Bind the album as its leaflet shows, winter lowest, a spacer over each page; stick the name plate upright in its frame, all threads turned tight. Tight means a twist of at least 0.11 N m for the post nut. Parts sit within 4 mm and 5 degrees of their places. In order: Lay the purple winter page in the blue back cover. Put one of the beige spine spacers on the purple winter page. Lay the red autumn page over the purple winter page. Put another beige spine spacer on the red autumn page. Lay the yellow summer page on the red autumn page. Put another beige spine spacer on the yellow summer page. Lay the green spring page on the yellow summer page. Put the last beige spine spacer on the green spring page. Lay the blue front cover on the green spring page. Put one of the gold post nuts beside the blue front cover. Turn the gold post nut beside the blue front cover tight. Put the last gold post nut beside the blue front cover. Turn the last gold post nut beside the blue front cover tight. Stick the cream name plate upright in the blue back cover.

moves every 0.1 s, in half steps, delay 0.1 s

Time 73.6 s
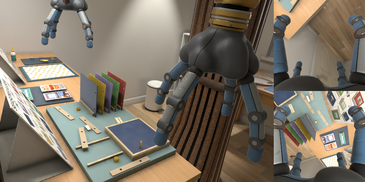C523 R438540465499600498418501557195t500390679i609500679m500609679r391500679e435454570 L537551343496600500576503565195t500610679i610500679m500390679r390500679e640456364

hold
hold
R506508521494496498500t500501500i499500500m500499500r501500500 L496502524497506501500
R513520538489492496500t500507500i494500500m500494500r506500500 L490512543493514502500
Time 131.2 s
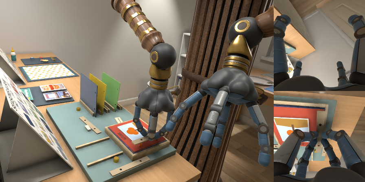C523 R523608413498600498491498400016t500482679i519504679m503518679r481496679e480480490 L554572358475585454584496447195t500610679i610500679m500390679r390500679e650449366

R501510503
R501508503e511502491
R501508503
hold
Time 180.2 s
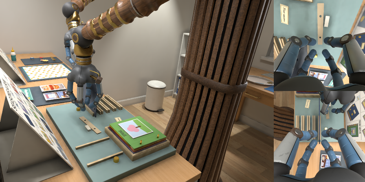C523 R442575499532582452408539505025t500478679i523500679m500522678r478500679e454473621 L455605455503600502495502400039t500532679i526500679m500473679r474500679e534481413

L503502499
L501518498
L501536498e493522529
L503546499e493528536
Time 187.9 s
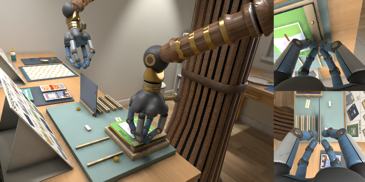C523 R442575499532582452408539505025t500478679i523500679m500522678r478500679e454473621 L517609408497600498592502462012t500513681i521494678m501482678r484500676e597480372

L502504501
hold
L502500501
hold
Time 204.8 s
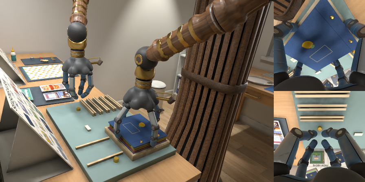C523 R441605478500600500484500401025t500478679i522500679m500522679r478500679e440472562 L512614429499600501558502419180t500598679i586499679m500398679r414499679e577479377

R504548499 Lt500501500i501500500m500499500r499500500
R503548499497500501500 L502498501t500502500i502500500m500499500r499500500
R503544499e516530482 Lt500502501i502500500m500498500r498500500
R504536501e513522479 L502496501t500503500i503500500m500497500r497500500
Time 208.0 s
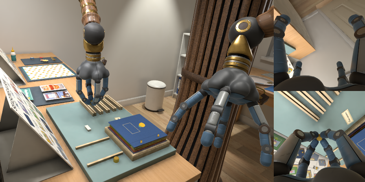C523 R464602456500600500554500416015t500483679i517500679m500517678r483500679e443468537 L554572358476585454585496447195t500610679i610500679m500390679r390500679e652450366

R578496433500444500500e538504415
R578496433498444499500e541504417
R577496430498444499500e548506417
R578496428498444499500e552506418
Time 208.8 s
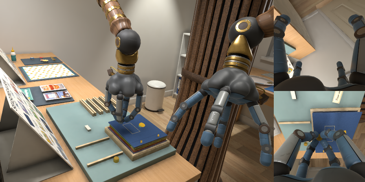C523 R496601426500600501598500482015t500483679i517500679m500517678r483500679e463469501 L554572358476585454585496447195t500610679i610500679m500390679r390500679e652450366

R568496440497452501500e566510439
R560498450497458501500e560512452
R545506464498468499500e551518464
R531516476498478499500e541518477
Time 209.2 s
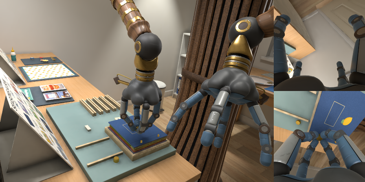C523 R513600410500600501597500525015t500483679i517500679m500518679r483500679e476471488 L554572358476585454585496447195t500610679i610500679m500390679r390500679e652450366

R514522488498488499500
R505526497
R501518503
hold
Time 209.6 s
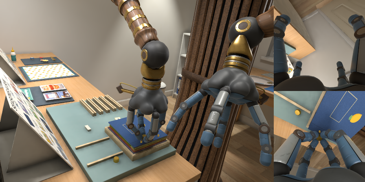C523 R518606406500600501594499535015t500483679i517500679m500518679r483500679e483475485 L554572358476585454585496447195t500610679i610500679m500390679r390500679e652450366

Rm500494497
hold
hold
hold
R499498504 L499498504
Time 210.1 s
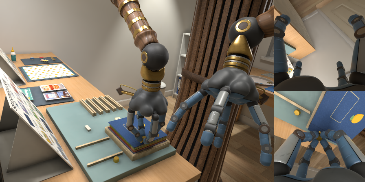C523 R518606406500600500594500535015t500483679i517500679m500517679r483500679e483476485 L554572358476585454585496447195t500610679i610500679m500390679r390500679e652450366

L498498506
hold
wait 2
R494500506t500507497i490500495m501490495r510500495
R487504508t500510495i486500492m501485492r514500492
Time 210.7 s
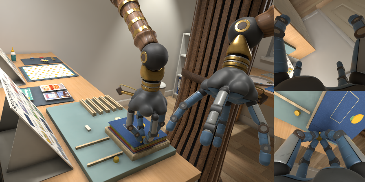C523 R517606406500600500594500535015t500483679i517500679m500517679r483500679e483476485 L554572358476585454585496447195t500610679i610500679m500390679r390500679e651450366

R487506506
R494506504500496500500i486500492m500485492
R498502506500480500500
R498502506499464502500
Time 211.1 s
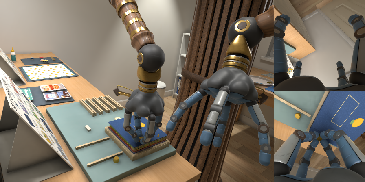C523 R515608407500600500594500535013t500484679i517500678m500517679r484500678e482477486 L554572358476585454585496447195t500610679i610500679m500390679r390500679e651450366

R499504504499456502500e511500493
R499504502500454500500
R499504502500454500500
R502504501500454500500
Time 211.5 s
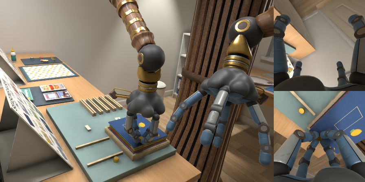C523 R515608407500600500578500563013t500484679i517500678m500516678r484500678e483476486 L554572358476585454585496447195t500610679i610500679m500390679r390500679e651450366

R503504503500452500500e511502493
R505504504500454500500
R504504506500454500500
R504504508500454500500
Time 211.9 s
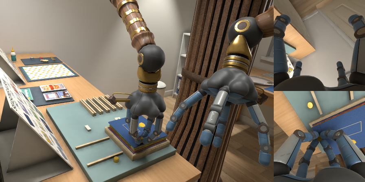C523 R515608407500600500552500585013t500483679i517500678m500516678r484500678e483476485 L554572358476585454585496447195t500610679i610500679m500390679r390500679e651450366

R501504509498454499500e506502496
R499506508498456499500
R498506506500472500500
R499508504500498500500
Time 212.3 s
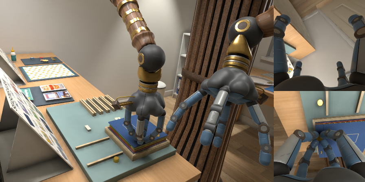C523 R515608407500600500520500598013t500483679i517500678m500516678r484500678e483475485 L554572358476585454585496447195t500610679i610500679m500390679r390500679e651450366

R501508504500540500500e505544518
R501508504500578500500e501576542
R501508504500598500500e509598556
R501506504500606500500t500510494m498487493r511499494e525608559
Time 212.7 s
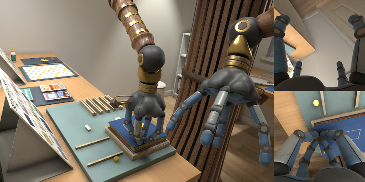C523 R515608407500600500537500593013t500483679i517499678m501516678r484500677e482482490 L554572358476585454585496447195t500610679i610500679m500390679r390500679e651450366

R501506504499606502500e539606556
R499506504499604502500e545588544
R499506504499600502500
R499502504499600502500
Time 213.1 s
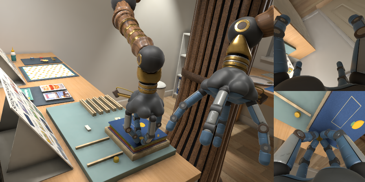C523 R515609407501600500595499531013t500484679i517499678m501516678r484500678e488504502 L554572358476585454585496447195t500610679i610500679m500390679r390500679e652450366

R499498504499600502500
R499498504499600502500
R499498504499602502500i486502492m498486492r512498494
R499500504499602502500e522516505
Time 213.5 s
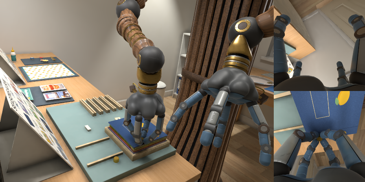C523 R515609407501600500590500456013t500484678i517500678m501516678r484501678e492510506 L554572358476585454585496447195t500610679i610500679m500390679r390500679e651450366

R499500504499602502500
R499498502500602500500
R499498502498602499500
R499498502499602502500e522512503
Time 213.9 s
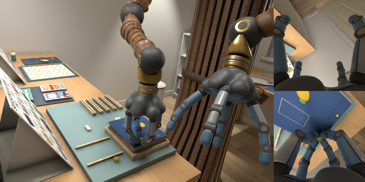C523 R515609407500600500533500405013t500484678i517500678m500516678r484501678e497515508 L554572358476585454585496447195t500610679i610500679m500390679r390500679e651450366

R501498504499602502500
R501498504500602500500
R501498503500602500500
R501498503499602502500e521508498
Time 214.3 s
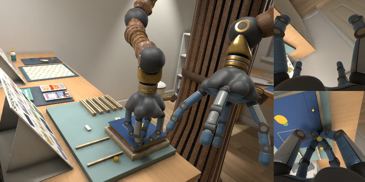C523 R515609407500600500456500410013t500484678i517500678m500516678r484500678e502519510 L554572358476585454585496447195t500610679i610500679m500390679r390500679e651450366

R501498503497602501500
R501498503497602501500
R501498503500602500500
R501498503500602500500
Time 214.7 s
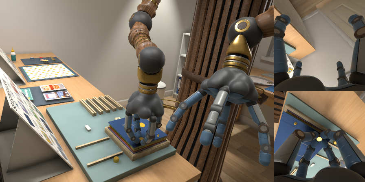C523 R515609407500600500405500467013t500484678i517500678m500516678r484500678e508523511 L554572358476585454585496447195t500610679i610500679m500390679r390500679e651450366

R501498503497602501500e520506496
R501498503497602501500
R501498503499602502500
R499498502500578500500
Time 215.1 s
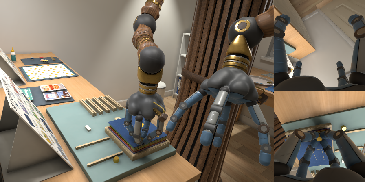C523 R515609407500600500406500535013t500484678i516500678m500516678r484500678e513525512 L554572358476585454585496447195t500610679i610500679m500390679r390500679e651450366

R499498502500536500500
hold
R501498503497500501500
Ri487501493m500486492r513499493
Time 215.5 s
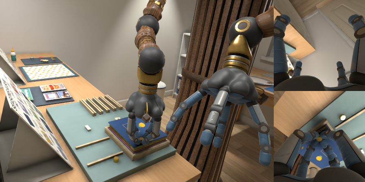C523 R515609407500600500431500573013t500484678i516500678m499516678r484500678e515525511 L554572358476585454585496447195t500610679i610500679m500390679r390500679e651450366

hold
hold
R499498504500458500500
R499500504500416500500e476486490
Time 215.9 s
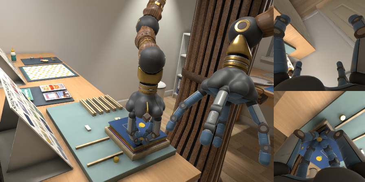C523 R515609407500600499431500573013t500484678i516500678m500516678r484500678e515526512 L554572358476585454585496447195t500610679i610500679m500390679r390500679e651450366

R496500505500402500500
R494498504500402500500
R494500504500402500500
R496500501500400500500e473480485
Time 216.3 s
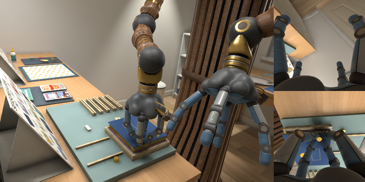C523 R515609407500600499401500512013t500483678i516500678m499516678r484499678e511524512 L554572358476585454585496447195t500610679i610500679m500390679r390500679e651450366

R496498501501398503500i488500494m501487493r513501493
R496498501499398502500
R498500499500398500500
R499500497500398500500e475476479
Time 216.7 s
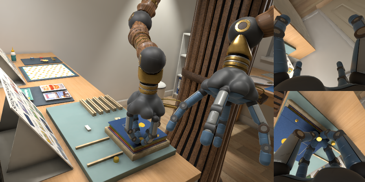C523 R515609407499600499421499439013t500483679i516499678m500515678r484499678e506521511 L554572358476585454585496447195t500610679i610500679m500390679r390500679e651450366

R499498497500398500500
R500498500500398500500 L499498502
R500500500500398500500
R502500501500398500500e477472480
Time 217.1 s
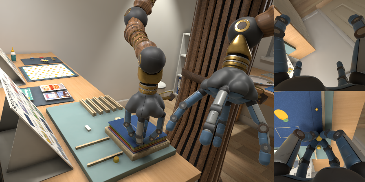C523 R515609407499600499487499401013t500483679i516499678m500515678r484499678e500518509 L554572358476585454585496447195t500610679i610500679m500390679r390500679e651450366

R502498501500398500500
R501500503500396500500
R501498504500396500500
R503498505500398500500
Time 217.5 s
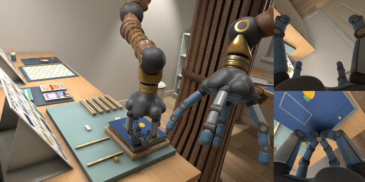C523 R515609407499600499561500421013t500483679i516499678m500515678r484499678e495513507 L554572358476585454585496447195t500610679i610500679m500390679r390500679e651450366

R501500504502398501500e481472479
R500500506502400501500
R498498506500402500500
R498500506500402500500
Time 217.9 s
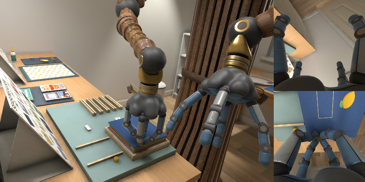C523 R516609407499600500599501487013t500483678i516500678m500516678r484500678e490508505 L554572358476585454585496447195t500610679i610500679m500390679r390500679e651450366

R498500506500402500500e485466476
R496498505502402501500
R497500503502404501500
R497500501501404498500e494474479
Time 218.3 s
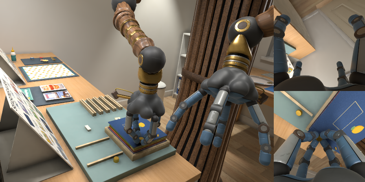C523 R515609408499600500581501558013t500484678i516500678m500516678r484500678e486502502 L554572358476585454585496447195t500610679i610500679m500390679r390500679e651450366

R496498501500402500500
R496500501500412500500
R500500500500448500500
R502502501500494500500
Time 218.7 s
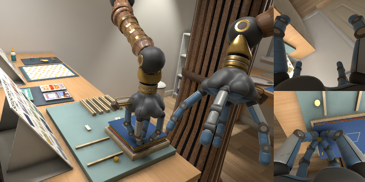C523 R515609407500600500523500597013t500484678i516500678m500516678r484500678e484497499 L554572358476585454585496447195t500610679i610500679m500390679r390500679e651450366

R503502499498544499500e527540515
R500500500498582499500e541568530
R499502504500598500500
R499502504499602502500i487500493m499486492r514498492
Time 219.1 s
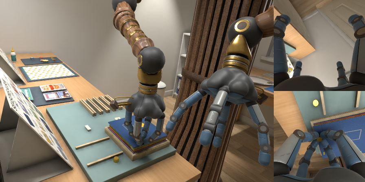C523 R515610407500600500537500593013t500484678i516500678m501517678r484501678e488504502 L554572358476585454584496447195t500610679i610500679m500390679r390500679e651450366

R499502502499604502500
R499502502497604501500
R499500504497604501500
R497500503498606499500
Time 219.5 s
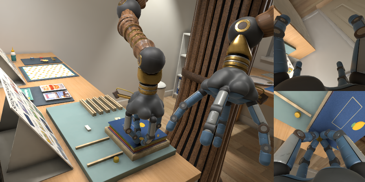C523 R515610407500600500594500533013t500484678i516500678m501516678r484501678e493511506 L554572358476585454585496447195t500610679i610500679m500390679r390500679e651450366

R499502502500606500500e525516500
R499500502500606500500
R499500504499604502500
R499500504499604502500
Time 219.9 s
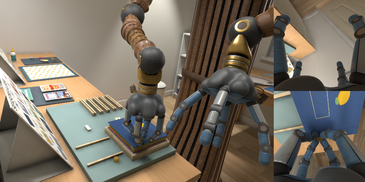C523 R515610407500600500590500456013t500484678i517500678m501516678r484501678e498515508 L554572358476585454585496447195t500610679i610500679m500390679r390500679e651450366

R499500504498606499500m497486493r513498493e523512499
R499500504498606499500
R499500504500604500500
R499500504500604500500
